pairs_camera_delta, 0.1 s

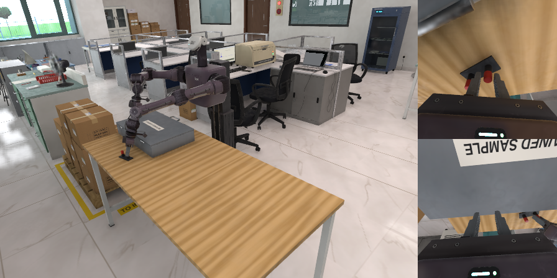R -548 -154 1960, -21 95 22, 64 30 -70, 32. L -529 93 1750, -27 89 35, 26 42 -87, 27. Base. Camera 1674, -5 -89 -44

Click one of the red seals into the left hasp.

L: position x=+1 y=+0 z=+0 rotation rx=-0.2 ry=-0.1 rz=+0.3 grip=-8 | base forward=+0 left=+0 turn_left=+0.0
